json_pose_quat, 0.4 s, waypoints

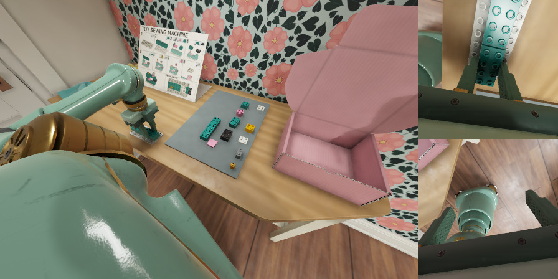R 457 -227 229, 0 0 -100, 0 -100 0, 110. L 237 500 31, 1 0 -100, 93 36 1, 31. Base. Head 49 49. Camera 159 59 424, 43 50 -75, 75 -66 0
{"right": {"position": [0.457, -0.227, 0.229], "rotation": [0.000, 1.000, 0.000, -0.001], "gripper": 0.110}, "left": {"position": [0.237, 0.500, 0.031], "rotation": [0.004, 0.567, 0.824, 0.001], "gripper": 0.031}, "base": [0.000, 0.000, 0.000], "head": [0.851, 0.851]}

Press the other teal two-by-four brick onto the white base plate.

{"left": {"position": [0.237, 0.499, 0.019], "rotation": [0.000, 0.567, 0.824, 0.002], "gripper": 0.020}}
